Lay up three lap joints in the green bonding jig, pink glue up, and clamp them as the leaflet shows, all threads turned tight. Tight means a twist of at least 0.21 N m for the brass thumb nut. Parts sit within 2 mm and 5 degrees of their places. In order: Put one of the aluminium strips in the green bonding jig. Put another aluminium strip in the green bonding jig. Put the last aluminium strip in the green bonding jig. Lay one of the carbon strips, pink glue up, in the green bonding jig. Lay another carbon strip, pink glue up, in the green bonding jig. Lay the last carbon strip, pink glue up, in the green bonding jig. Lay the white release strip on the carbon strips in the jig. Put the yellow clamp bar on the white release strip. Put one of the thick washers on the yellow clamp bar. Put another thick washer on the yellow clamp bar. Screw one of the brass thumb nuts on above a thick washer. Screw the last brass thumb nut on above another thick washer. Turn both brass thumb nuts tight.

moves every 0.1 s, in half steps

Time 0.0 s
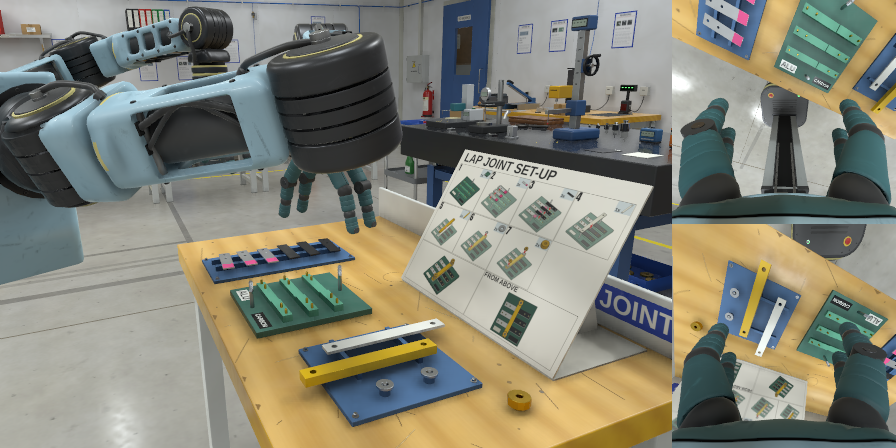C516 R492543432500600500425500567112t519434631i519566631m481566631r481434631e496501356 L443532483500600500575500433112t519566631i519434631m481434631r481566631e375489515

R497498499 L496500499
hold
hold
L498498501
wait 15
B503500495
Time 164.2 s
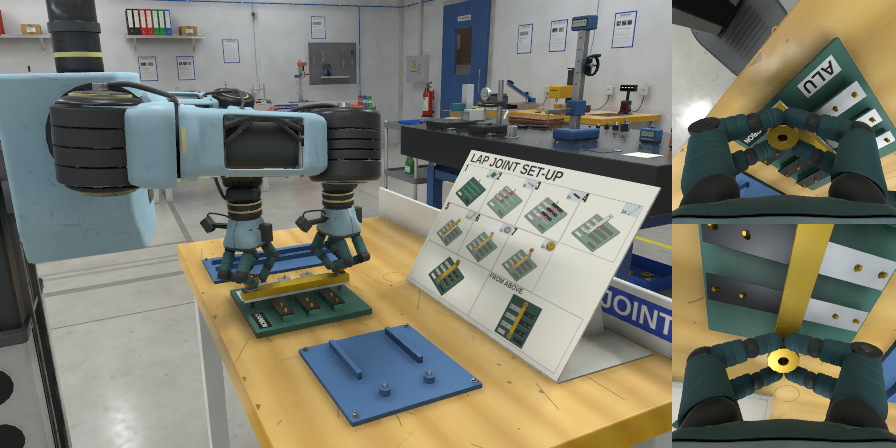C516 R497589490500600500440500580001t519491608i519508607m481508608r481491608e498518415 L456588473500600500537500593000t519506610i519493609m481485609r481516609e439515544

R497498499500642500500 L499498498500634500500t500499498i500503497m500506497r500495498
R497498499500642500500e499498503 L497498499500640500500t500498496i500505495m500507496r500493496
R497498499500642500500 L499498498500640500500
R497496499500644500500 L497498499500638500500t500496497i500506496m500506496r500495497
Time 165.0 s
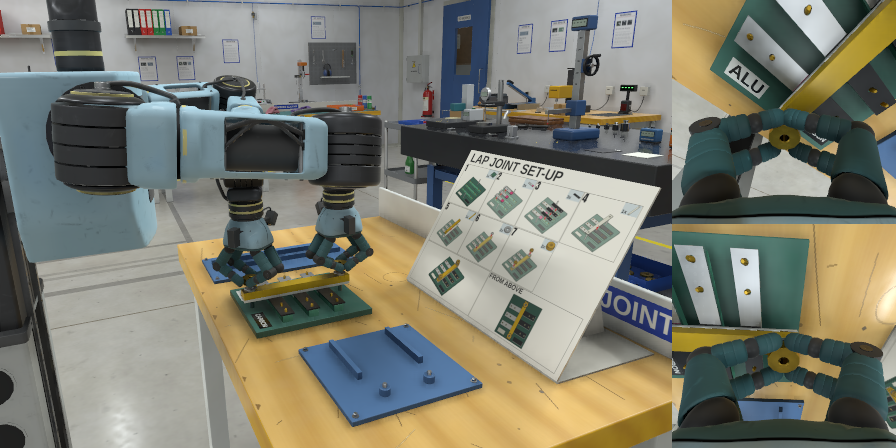C516 R497589490500600500594500535001t519491608i519508607m481508608r481491608e498519415 L456589473500600500585500447000t519505608i519494608m481490608r481512607e440508543

R497498499499644498500e499502503 L497498499500640500500
R497498499499642498500 L497498499498638501500
R497498499500642500500 L496498499498638501500
R497498499500642500500e500502500 L496498501498638501500e500482500
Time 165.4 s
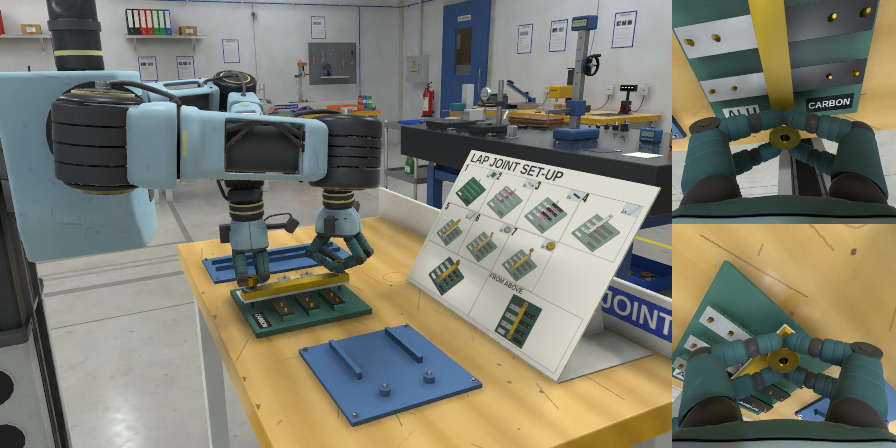C516 R497589490500600500587500451001t519491608i519508607m481508608r481492608e498520415 L457589473499600500516500401000t519505608i519494608m481490608r481512607e441506542

R497496499500636500500 L496498501499640498500
R497496499499594498500 L496498501499640498500
R497498499499548498500 L496498501499632498500
L494498502500592500500
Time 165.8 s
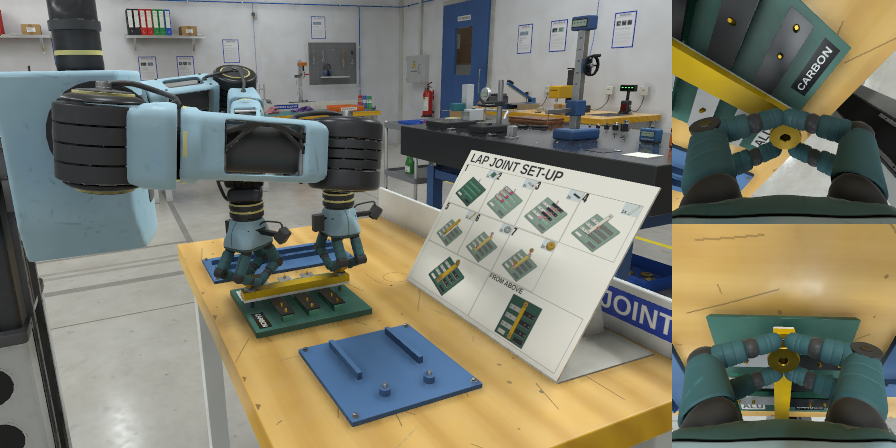C516 R497589490500600500541500409001t519491608i519508607m481508608r481492608e498520415 L457589472500600500437500423000t519505608i519494608m481490608r481512607e441504541

Rt500502499i500498499m500497498r500502498
Rr500503498
Rt500503499i500497498m500496497
Ri500496498r500505497
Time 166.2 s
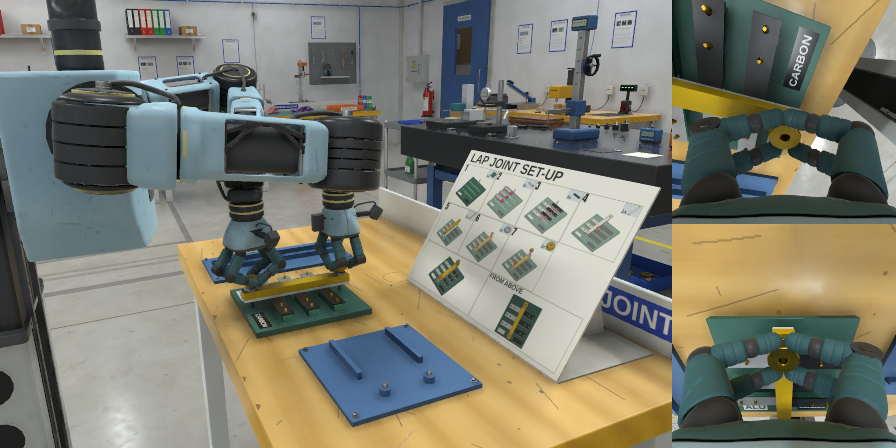C516 R497589490500600500540500408001t519491608i519508608m481508608r481491608e498520415 L457589472500600500422500437000t519505608i519494608m481490608r481512607e441503541

Ri500497498r500504497 L495498504500506500500
Rt500501499i500499499m500499499r500501499 L495498504500542500500
R497498499500498500500t500499500i500501500m500501500r500499500 L495498504500580500500
R497498499500492500500t500496500i500504500m500503500r500497500 L495498504498608501500e499488496
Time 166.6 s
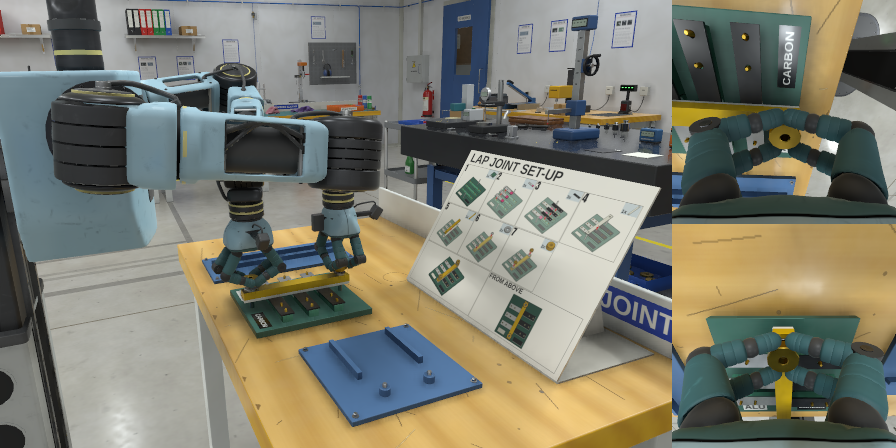C516 R497589490500600500541500409003t519490609i519509608m481509608r481490608e498520415 L457589472500600500411500455000t519505608i519494608m481490608r481512607e442503540

R498498501500480500500t500495500i500505500m500505500r500495500 L495498504498618501500
R496498501500442500500t500494500i500507500m500508500r500494500 L497498503497622499500
R496498501500400500500t500495500r500494500e499496504 L497498503497622499500
R496498501500372500500i500503501m500503501r500497501 L497498505499622498500
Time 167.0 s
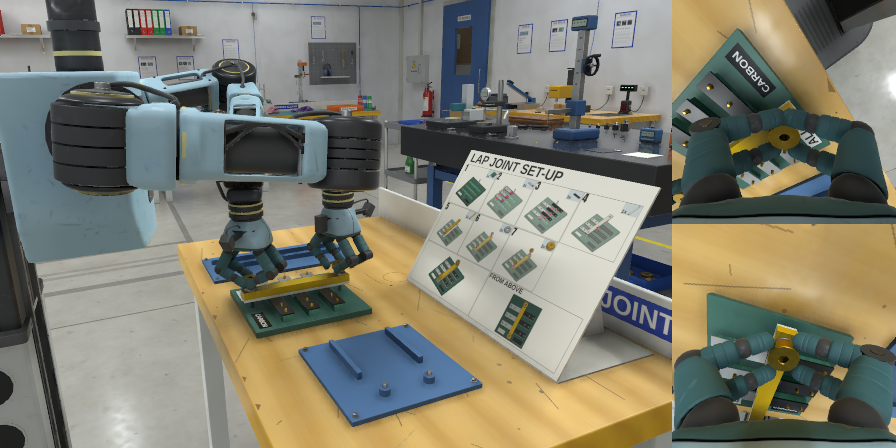C516 R497589490500600499574500432016t519483609i519516608m481516608r481484609e498520415 L456589472500600499407500536000t519505608i519494608m481490608r481511607e442501540

R498498501500362500500t500500501 L497498505500622500500
R498498501501360502500r500501500e500496500 L497498505500622500500
R498500501501358502500t500501500r500501500 L499498504500614500500t500497498
R498500501500358500500 L499498504500578500500t500500499i500502498m500502498r500499499
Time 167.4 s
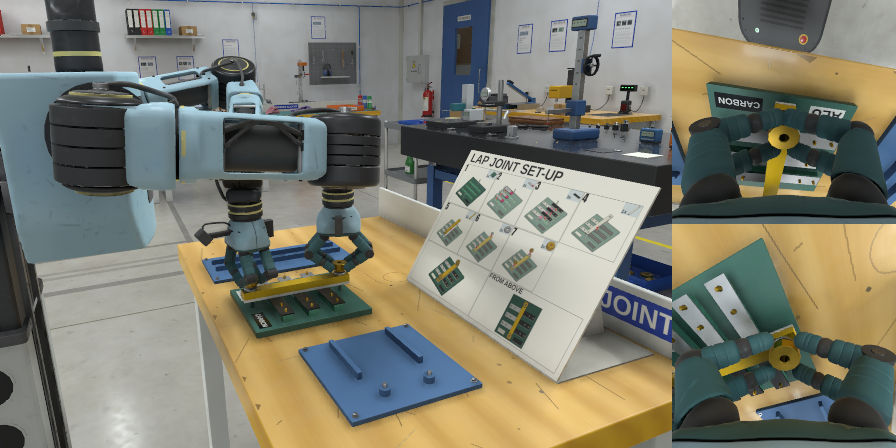C516 R497588490500600500599500512017t519484609i519516609m481516609r481484609e498519415 L456589472500600500453500588000t519505608i519493608m481490608r481511607e442500539

R498500501500358500500e500494500 Lt500506500i500496500m500498500r500502501
R498500501500360500500 L499498503500504500500t500510501i500491501m500495501r500505502e499494503
R498498501500360500500 L499498503500482500500t500510501i500491501m500495501r500505502e497496505
R500498500500360500500 L500498500500442500500t500507501i500492501m500496501
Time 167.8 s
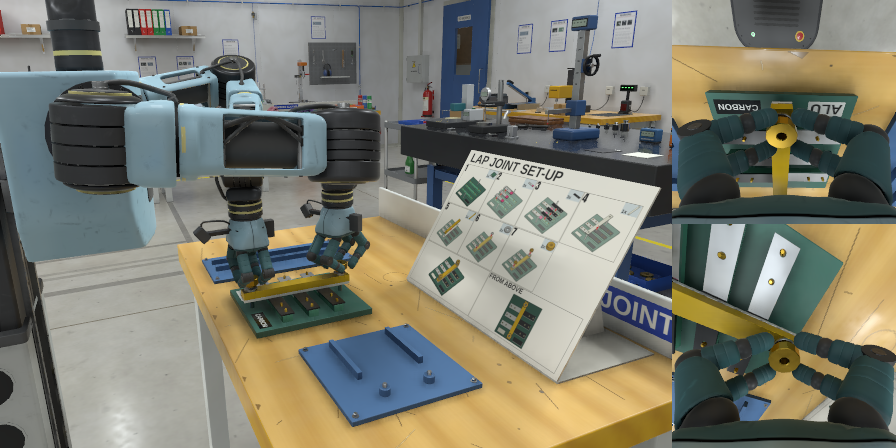C516 R497589490500600500555500583016t519484609i519516609m481516609r481484609e498518415 L456589473500600500455500590013t519515609i519486609m481485609r481515609e442499539

R499498498500358500500 L499500498500400500500t500503500i500494500
R499498498500358500500 L499500498500370500500i500496500m500499500
R499498498500360500500e499498503 L497500499500360500500t500499500i500499500e497508505
R497498499500360500500 L497500499500358500500i500502500
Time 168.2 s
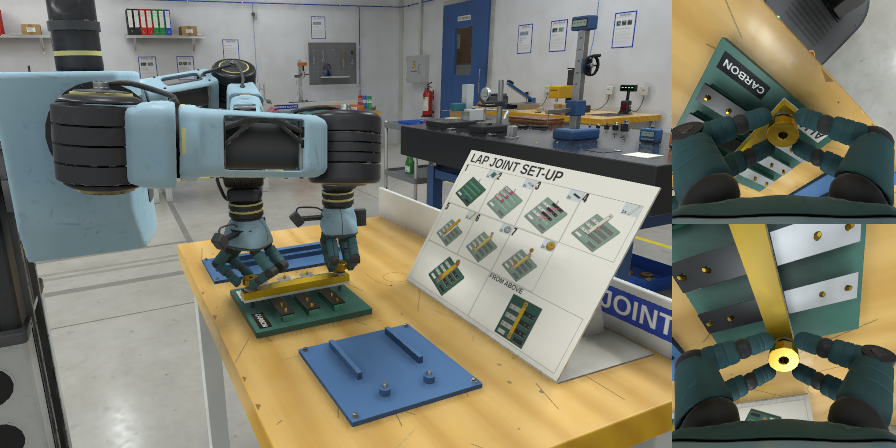C516 R497589490500600500483500598016t519484609i519516609m481516609r481484609e498518415 L456589473499600500410499544019t519517609i519481609m481483609r481516609e442501540

R497498499500360500500 L497498499500360500500
R497498499500358500500 L500498500502360499500m500501500
R499500498500358500500e499498504 L500500500502360499500
R499500498500358500500 L499500498502358499500e498508507
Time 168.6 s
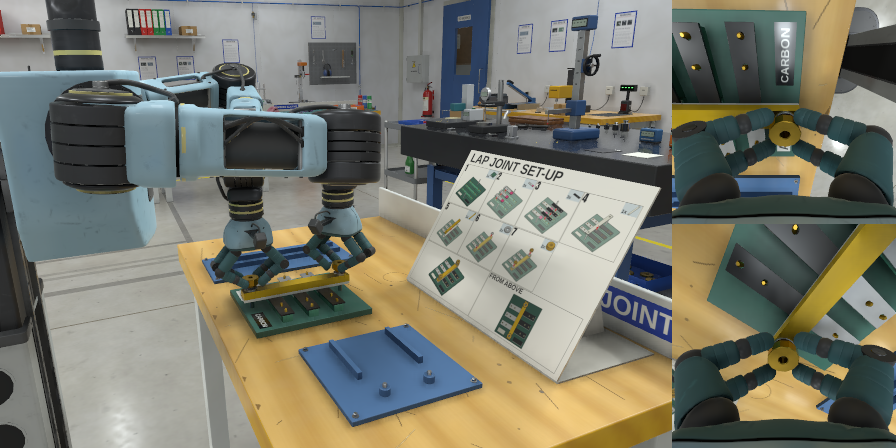C516 R497588490500600500414500551016t519484609i519516609m481516609r481484609e498518415 L456589473499600500408499460016t519516609i519484609m481484609r481516609e441503541

R499498498500360500500 L497500499500358500500
R497498499500360500500 L497498499500358500500
R497498499500360500500t500505500i500495500m500495500r500505500 L497500499500358500500
R497498499500358500500e499498503 L497500499502358499500e497510505
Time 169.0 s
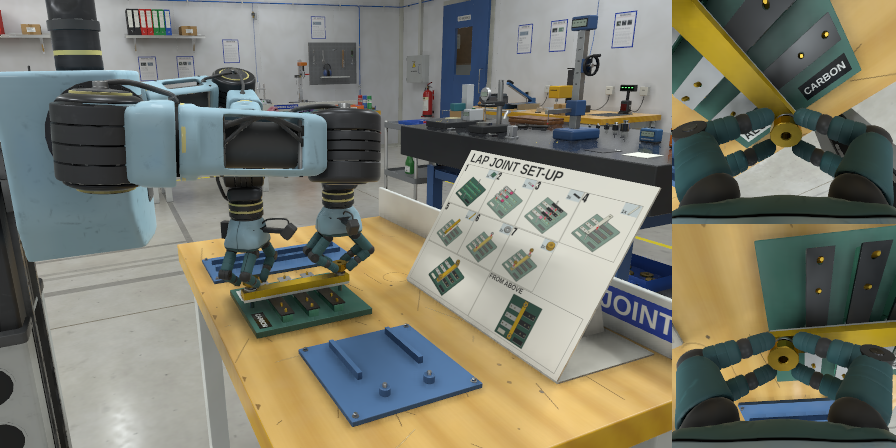C516 R497588490500600500410500457012t519486609i519514609m481514609r481486609e498518415 L456589473499600499483499402016t519516609i519484609m481484609r481516609e441505542

R499498498500358500500t500505500i500495500m500495500r500505500 L497500499502360499500
R497498499500358500500t500505500i500495500m500495500r500505500 L499498498502360499500
R497498499500376500500t500501500i500499500m500499500r500501500e499500503 L499498498500360500500
R497500499500456500500t500500499i500498498m500498498r500502498 L497500499500358500500
